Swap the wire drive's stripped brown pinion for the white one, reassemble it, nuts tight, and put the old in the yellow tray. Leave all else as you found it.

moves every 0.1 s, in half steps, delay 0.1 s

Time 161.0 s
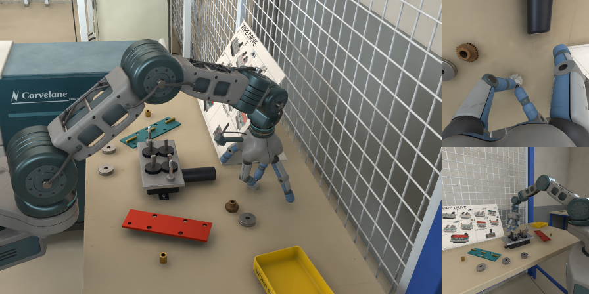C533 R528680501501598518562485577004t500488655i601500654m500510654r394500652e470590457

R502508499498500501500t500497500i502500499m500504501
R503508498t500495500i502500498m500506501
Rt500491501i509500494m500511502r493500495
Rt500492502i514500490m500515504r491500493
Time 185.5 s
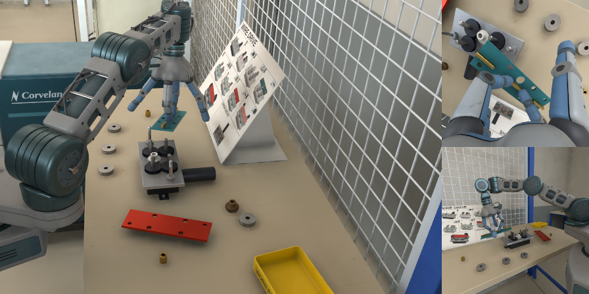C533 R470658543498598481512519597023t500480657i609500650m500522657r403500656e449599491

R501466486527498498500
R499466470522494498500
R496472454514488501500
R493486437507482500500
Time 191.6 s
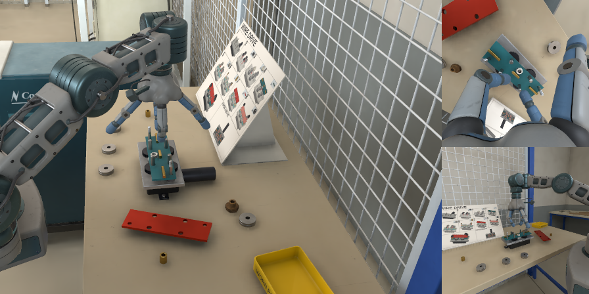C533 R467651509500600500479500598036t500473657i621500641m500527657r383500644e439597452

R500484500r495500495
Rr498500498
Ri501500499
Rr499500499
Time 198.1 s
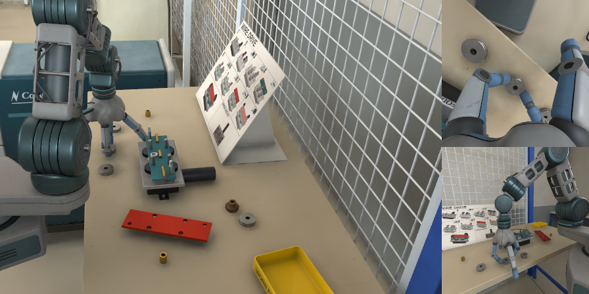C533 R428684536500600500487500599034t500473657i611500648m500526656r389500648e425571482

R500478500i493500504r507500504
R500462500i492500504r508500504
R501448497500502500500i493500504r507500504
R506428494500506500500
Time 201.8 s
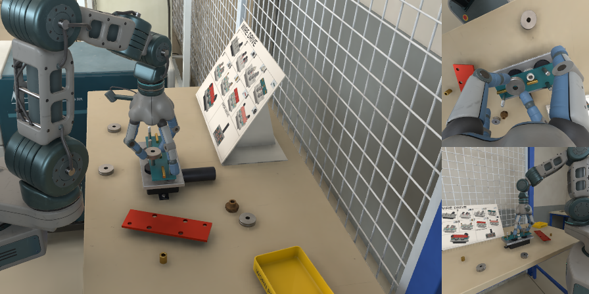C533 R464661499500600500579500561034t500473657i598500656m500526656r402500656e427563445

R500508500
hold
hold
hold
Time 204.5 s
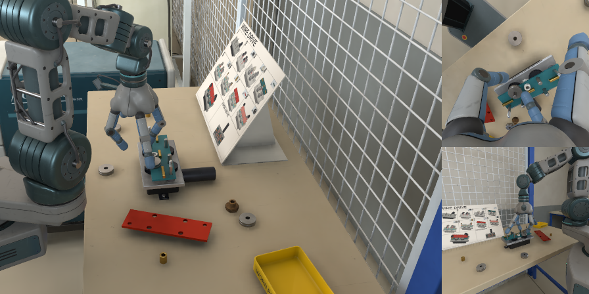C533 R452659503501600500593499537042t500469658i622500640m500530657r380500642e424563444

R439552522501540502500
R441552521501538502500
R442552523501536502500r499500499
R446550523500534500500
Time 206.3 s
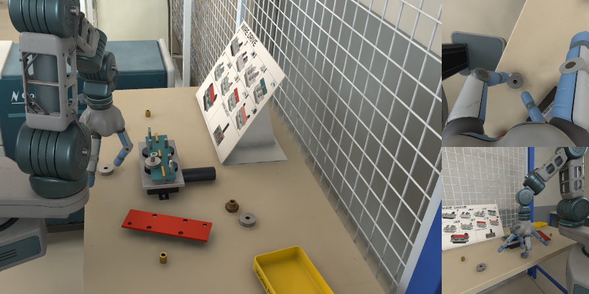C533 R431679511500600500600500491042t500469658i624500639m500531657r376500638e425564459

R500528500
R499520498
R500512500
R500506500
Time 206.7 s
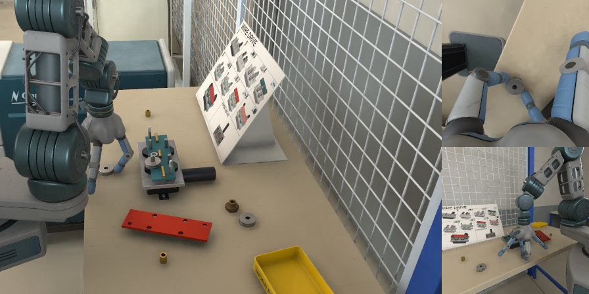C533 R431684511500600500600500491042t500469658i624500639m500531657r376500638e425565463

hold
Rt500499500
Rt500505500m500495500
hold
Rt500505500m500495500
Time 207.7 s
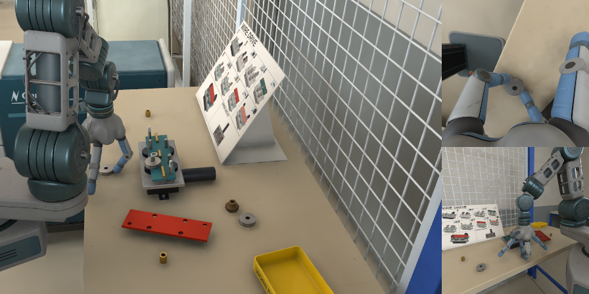C533 R431684512500600500600500491035t500473657i623500640m500527657r377500639e425565463

Ri493500506r507500506
Ri493500505r507500505
R500500500i494500504r507500505
R500492500i495500503
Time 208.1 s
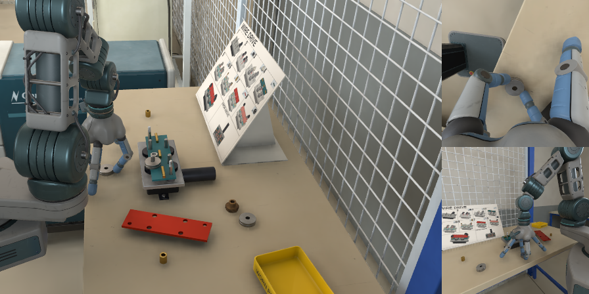C533 R431684512500600500600500491034t500474657i614500647m500527657r386500646e425565463

R502480499i493500504r507500504
R506464499t500506498i493500504m500490496r506500504
R515452502500502500500t500503499i493500504m500494498
R532442507500504500500t500504499i495500503m500493498r503500502
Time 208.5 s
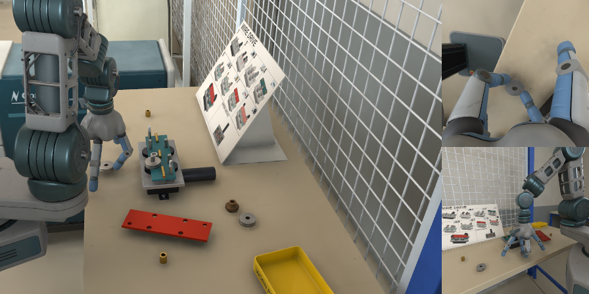C533 R432680511500600500600500491034t500474657i606500651m500527657r393500651e425565460

R547436509500506500500t500505498i495500502m500491497r501500500
R556430508500508500500t500507497i496500502m500489495r499500499
R559432509500508500500t500508497i497500502m500488495r501500500
R557446510497508499500t500509496i498500501m500486494r504500502
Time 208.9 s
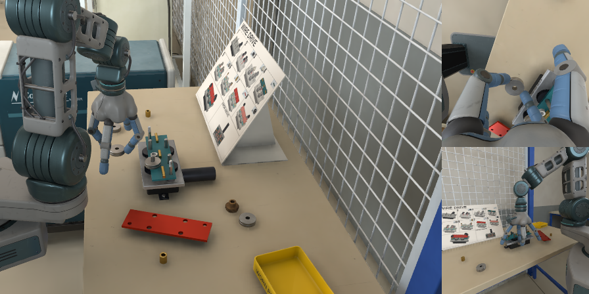C533 R440667513500600501599500487035t500473657i600500654m500527657r396500653e425564453

R554464510497508499500i498500501m500485493
R557484510500508500500t500509496r505500502
R560496511500508500500
R549502508499506498500m500485494r503500501
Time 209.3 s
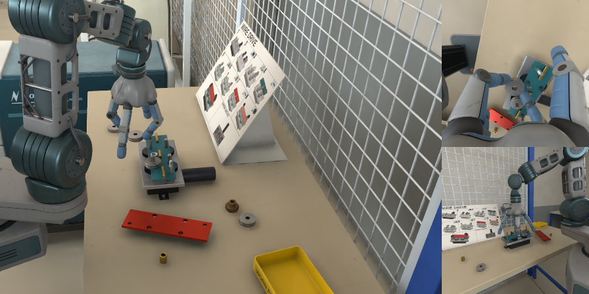C533 R452659515499600500598501481034t500474657i598500656m500527657r399500654e427564454

R530502508
R513500502502502499500
R504500500
hold
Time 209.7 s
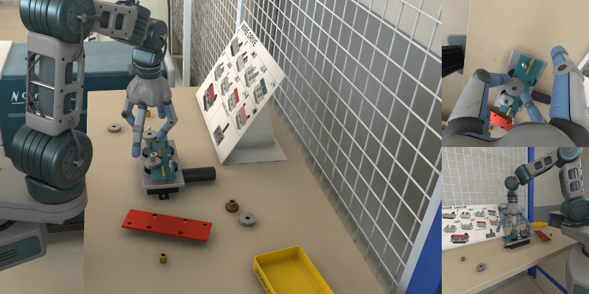C533 R460659516500600499598500479034t500474657i598500656m500527657r402500655e430565457

hold
hold
hold
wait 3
R498504501
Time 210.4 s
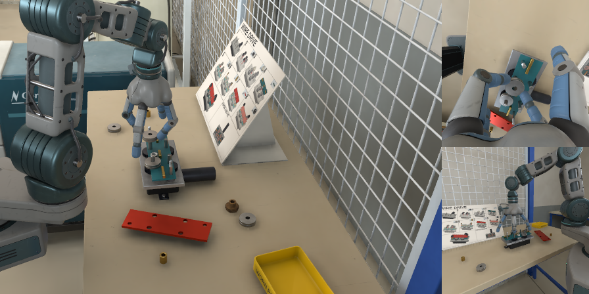C533 R460659516500600500598500478034t500474657i598500656m500527657r402500655e430565457

R498510504
R499510503
R500508500
R500508500
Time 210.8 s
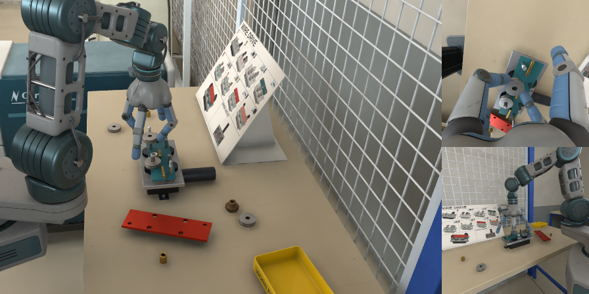C533 R460661517500600500598500478034t500474657i598500656m500527657r402500655e430565458

R500508500
hold
hold
hold
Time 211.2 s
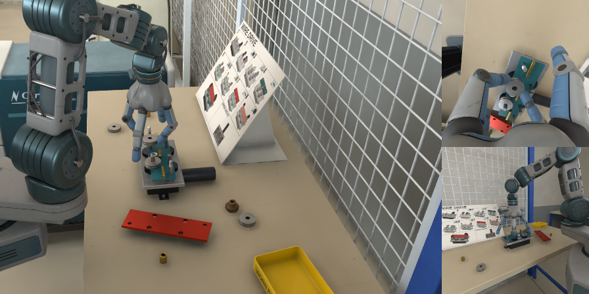C533 R460662517500600500598500478034t500474657i598500656m500527657r402500655e431565459

R500508500
R500518500
R500522500
R500520500
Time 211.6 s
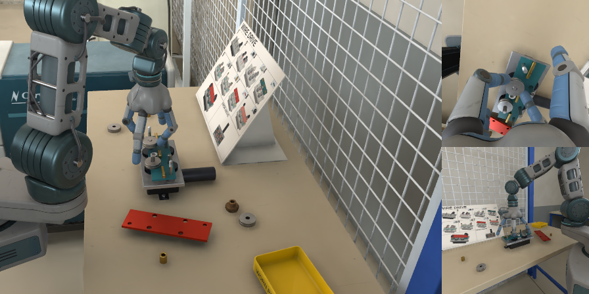C533 R460665517500600500598500478034t500474657i598500656m500527657r402500655e431565460

R500516500
R500510500
hold
hold
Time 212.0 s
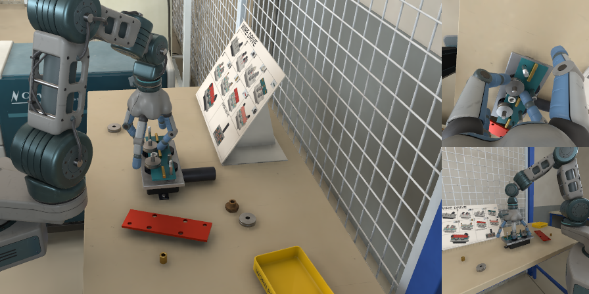C533 R460668517500600500598500478034t500474657i598500656m500527657r402500655e432566461

R500502500t500506498m500488495
Rt500502499m500496498
Rt500499500m500501500
Rt500498500m500503500
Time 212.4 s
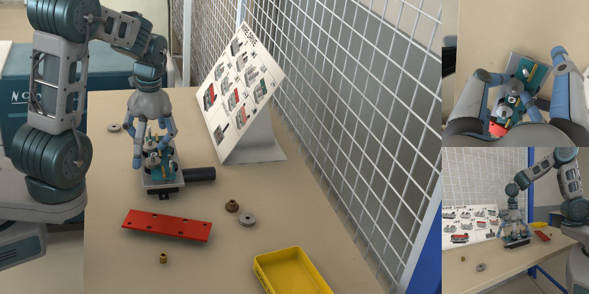C533 R460668517500600500598500478036t500472657i598500656m500527657r402500655e432566461

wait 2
R500498500
R500488500m500502501
R500470500
R498448501t500499500i507500496r493500496
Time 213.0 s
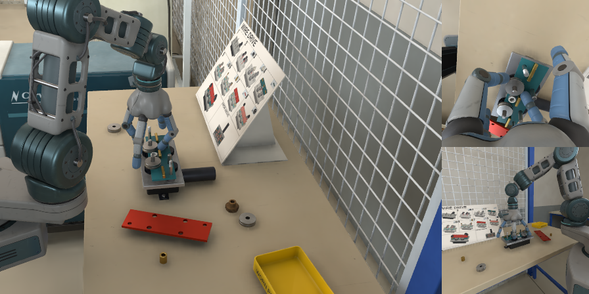C533 R460667517500600500598500478039t500471657i598500656m500529657r402500655e432566461

R496436505500496500500i515500491m500501500r484500491
R486440520500486500500t500498500i515500491r482500489
R474454539498474501500i514500490
R464476554498466501500i511500492r489500492
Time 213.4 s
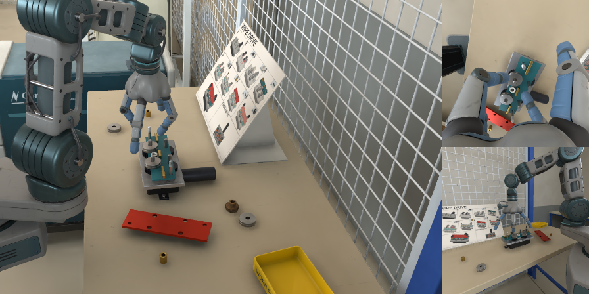C533 R458655518500600501598500482042t500470657i609500649m500530657r389500648e429564457

R460492558500462500500i511500492r492500494
R459502559500462500500r493500494
R459508559500462500500
R459514559500460500500
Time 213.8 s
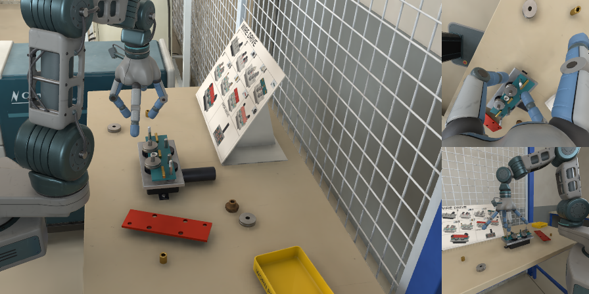C533 R451652528500600500600500505043t500469657i621500641m500531657r379500641e428565465

R460516558500460500500i501500499
R459516557502462499500
R459518559502462499500e495516550
R459522559500460500500e496520551
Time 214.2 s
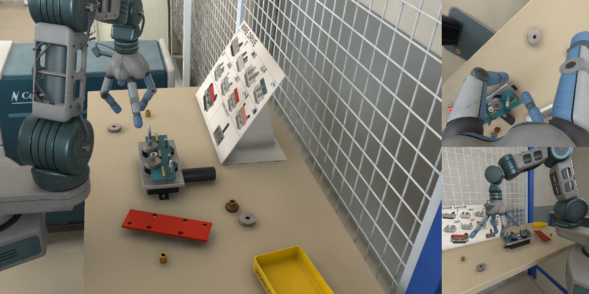C533 R443655541500600499594500534043t500469657i624500638m500531657r376500638e427567476

R459528557500462500500
R459546557501462502500
R463566555501464502500
R469574549502468499500
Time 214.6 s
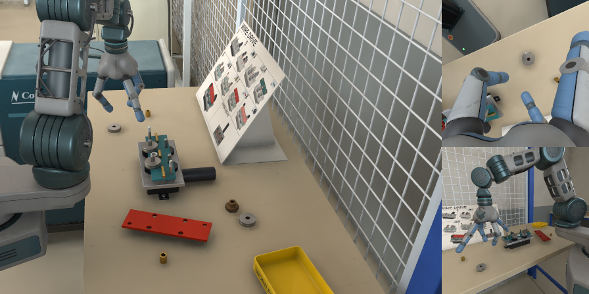C533 R433662555500600499579500562043t500469657i624500638m500531657r376500638e426571488

R472568540502474499500
R480550528503482501500
R490532518503488501500
R495516508
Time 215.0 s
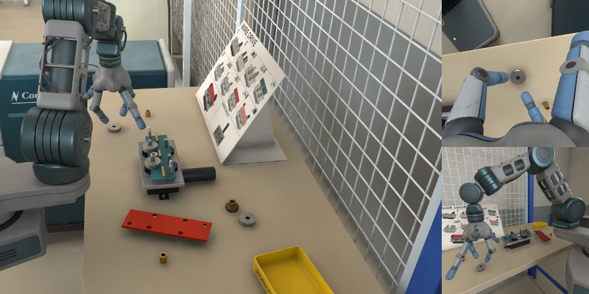C533 R427675563500600499565501576043t500469657i624500638m500531657r376500638e424577500

hold
R500500500500500500500
R502498499
hold
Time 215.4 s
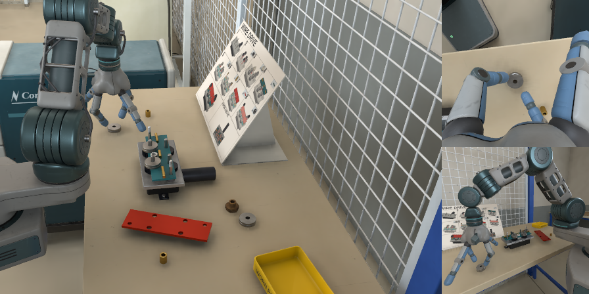C533 R426677564500600500563500578043t500469657i624500638m500531657r376500638e423578501

hold
hold
hold
R500510500
R500522500
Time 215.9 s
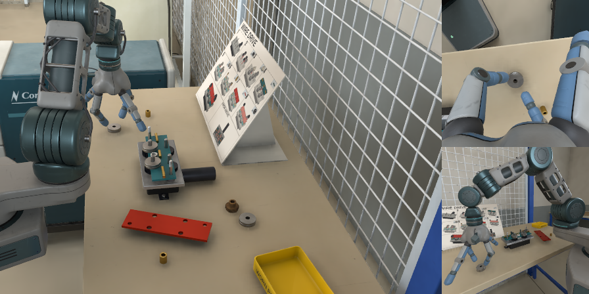C533 R426677564500600500563500578043t500469657i624500638m500531657r376500638e423578501

R500530500
R500530500
R500522500
R500512500
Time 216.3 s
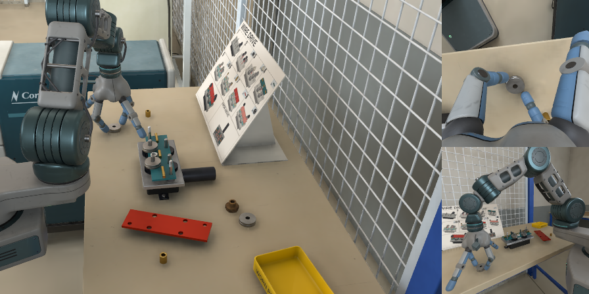C533 R426683564500600500563500577043t500469657i624500638m500531657r376500638e423580503

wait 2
Rt500500501
Rt500504500m500496500
hold
Rt500505500
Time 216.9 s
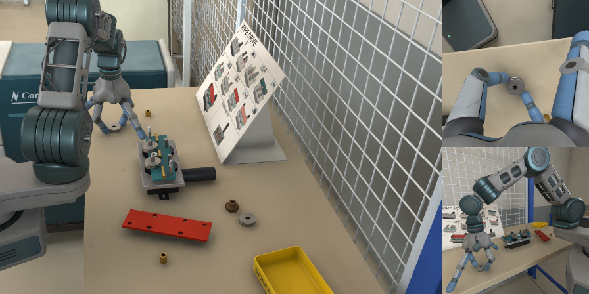C533 R426684564500600500563500578041t500470657i624500638m500530657r376500638e423580504

Rt500499500m500496500
Rt500502499m500497499r500500501
Rt500505497i497500502m500491496r504500504
Rt500510496i493500506m500486494r507500506
hold
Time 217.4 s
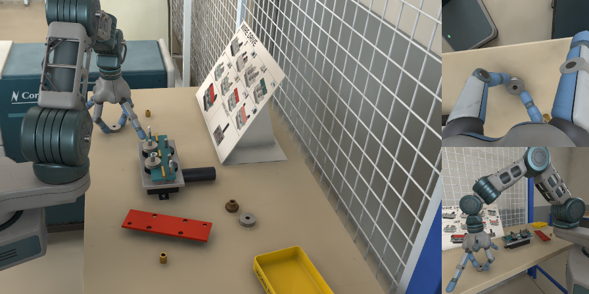C533 R426684565500600500563500577036t500472657i624500638m500527657r376500638e423580504

Ri493500505r507500505
Ri493500505r507500505
Ri493500505r507500505
Ri493500505r507500505
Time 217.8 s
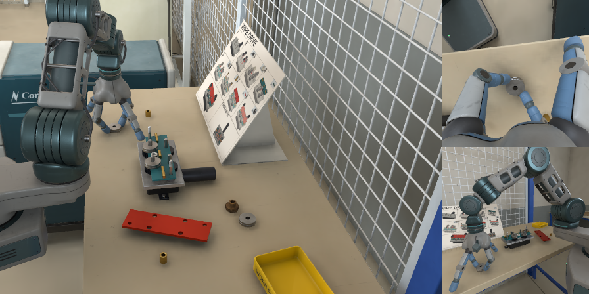C533 R426684564500600500563500578034t500473656i616500645m500526657r384500645e423580504

R500496500i493500505r507500505
R500486500i493500504r507500504
R502474499500498500500i493500504r507500504
R506464494500496500500i493500504
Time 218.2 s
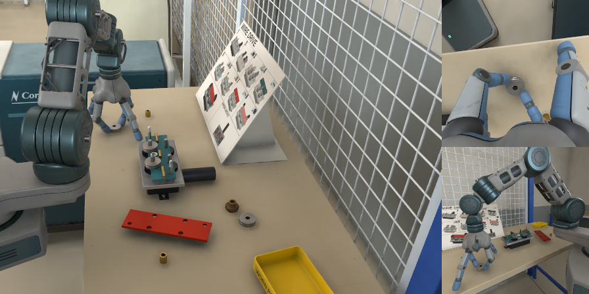C533 R426683564500600500563500578034t500473656i607500651m500526657r393500651e423580503

R515458482500490500500i493500504r506500503
R525460467500482500500
R535458449500474500500
R545452438500468500500
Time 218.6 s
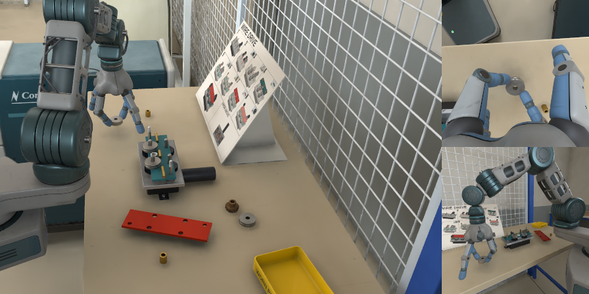C533 R429675561500600500557500582034t500473656i599500655m500526657r400500655e425576497

R551446433500466500500
R553446429498464501500
R553450429498462501500
R551456430498462501500
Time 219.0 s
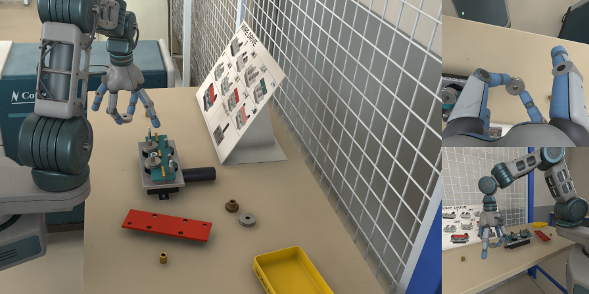C533 R439665547500600501535499594034t500473656i598500656m500526657r401500655e428570482

R551462430497464499500
R551470430499464498500
R551480430500464500500
R551488430500464500500
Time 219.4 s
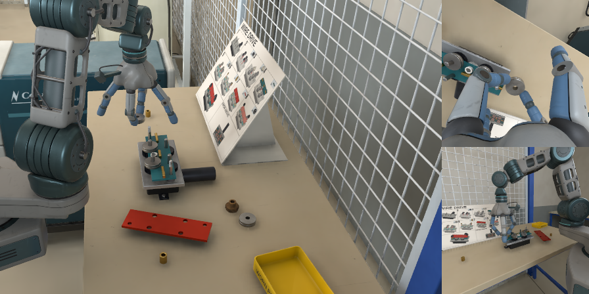C533 R450657532500600500508500600034t500473656i598500656m500526657r401500655e430566467

R554496431497464499500
R552500432497462499500
R551500430500462500500
R551498430500464500500
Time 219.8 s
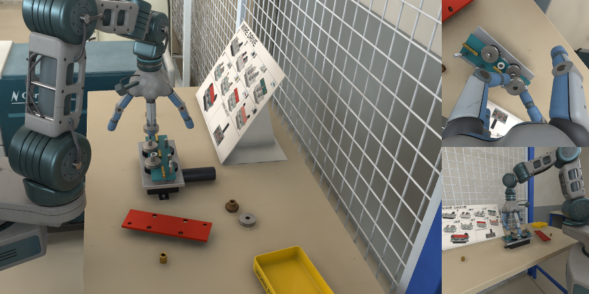C533 R461655518500600500481500598034t500473656i598500656m500526657r401500655e431565457

R547500435499466498500
R542504445499470498500
R529510459499478498500
R516518476
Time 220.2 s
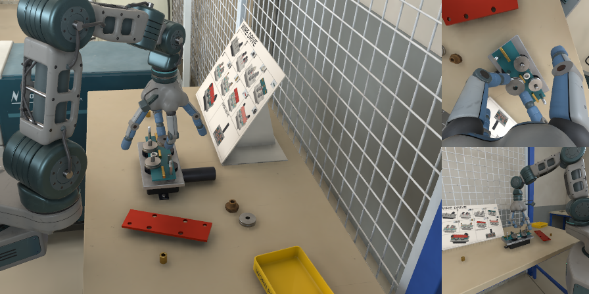C533 R471656504500600500457500590034t500473656i598500656m500526657r401500655e432565449

R507518491500496500500
R503510498
hold
hold
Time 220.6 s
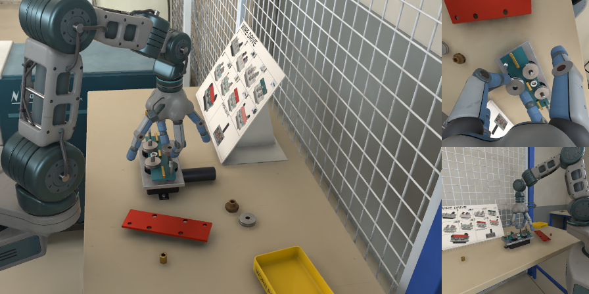C533 R474659501500600500452500588034t500473656i598500656m500526657r401500655e433565449

hold
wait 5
R498504501
R497510499
R497512499
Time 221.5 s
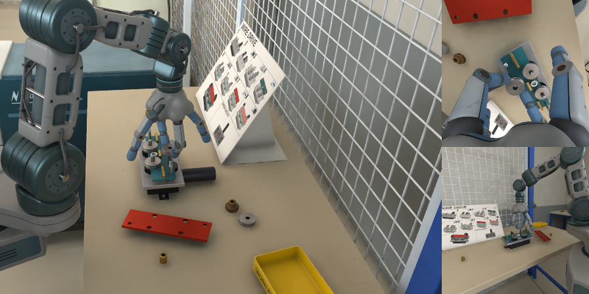C533 R474659501500600500452500588034t500473656i598500656m500526657r401500655e433565449

R500510500
R500508500m500486494r502500501
R500506500
hold
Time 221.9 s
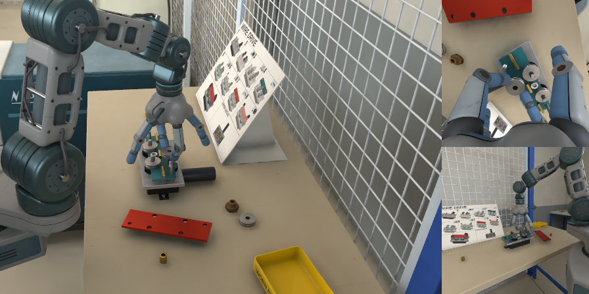C533 R473662501500600500452500588034t500473656i598500656m500526657r401500655e433565450

R500500500
R500500500
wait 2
R500508500e504508500
R500516500
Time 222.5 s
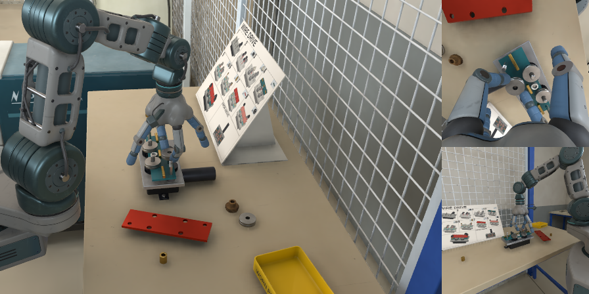C533 R473662501500600500452500588034t500473656i598500656m500526657r403500656e433565450

R500522500
R500520500
R500516500
R500510500
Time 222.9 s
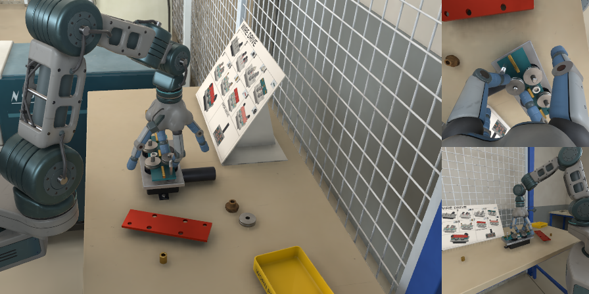C533 R473666501500600500452500588034t500473656i598500656m500526657r403500656e435567451

hold
hold
R500500500
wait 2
Rt500504499m500493497
Rt500499500m500499500
Rt500498500m500502500
R500502500
hold
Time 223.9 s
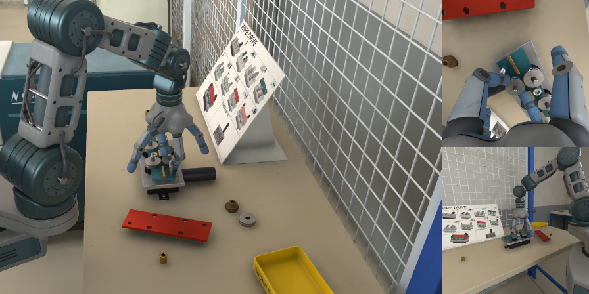C533 R473668501500600500452500588037t500471657i598500656m500527657r403500656e435567451

hold
R500494500
R500482500
R500462500
R500442500i507500496m500501500r492500496
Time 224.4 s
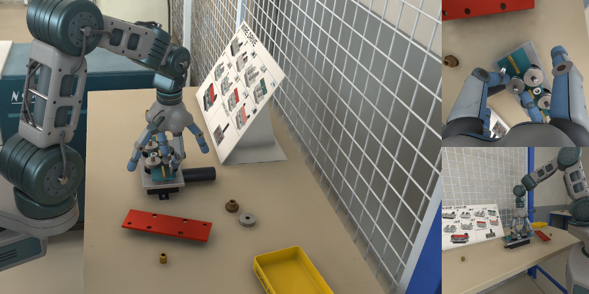C533 R473666501500600500452500588038t500471656i598500656m500528657r403500656e435567450

R502436499t500499501i515500491m500502501r485500491
R507444496498502501500t500498501i520500487r479500487
R518466487498508501500i516500489m500502501r484500489
R535492477500514500500i512500491r488500491
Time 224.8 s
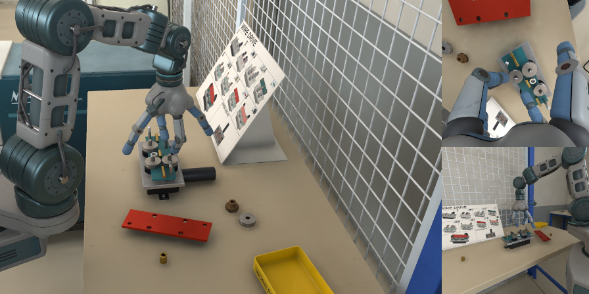C533 R474654501500600500453500588040t500470657i610500649m500529657r390500649e432565447

R551514465500520500500i508500494r492500494
R567532456500526500500
R577542450500530500500r497500497
R582546447500532500500i501500499
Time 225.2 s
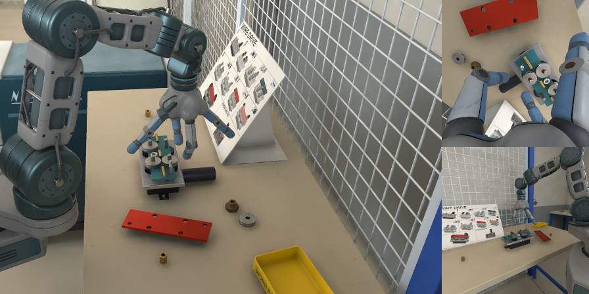C533 R484656494500600500465500594042t500469657i623500639m500530658r378500640e435566447

R581546445499532498500i501500499
R581546445499532498500
R581546445501532497500
R583546444501532497500
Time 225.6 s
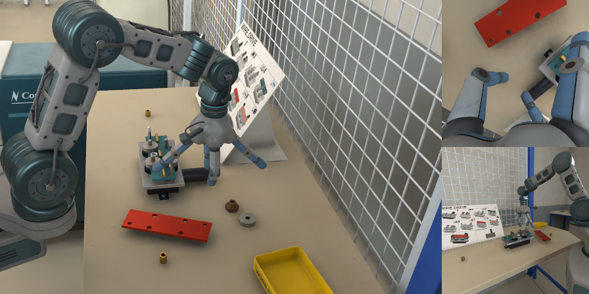C533 R501665483499600500488500599042t500469657i624500639m500530658r376500639e446570448

R577544450499530498500e555536491
R568538457499526498500
R551530465501520497500
R535520477501514497500
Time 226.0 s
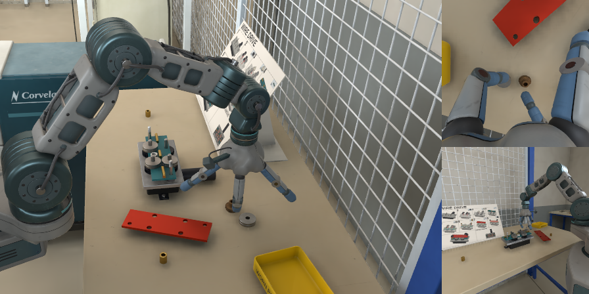C533 R516674473499600500507500600042t500469657i624500638m500530658r376500639e458578446

R519510489500508500500
hold
R502500499
hold
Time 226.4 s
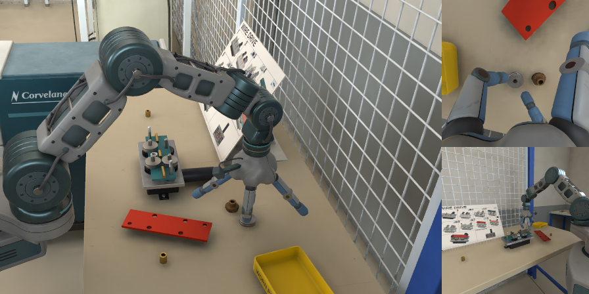C533 R522677469499600500517500599042t500469657i624500638m500530658r376500639e462580446

hold
hold
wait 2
R500512500
R500522500
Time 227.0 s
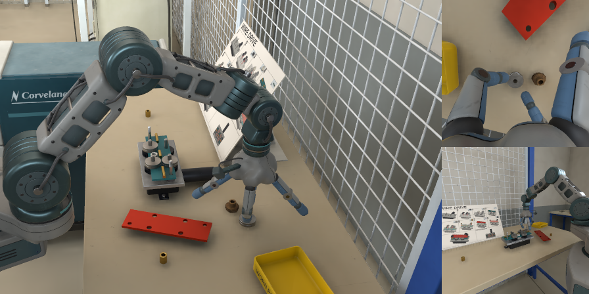C533 R522677468500600500516500599042t500469657i624500638m500530658r376500639e462580446

R500530500
R501528502
R500522500
R500512500
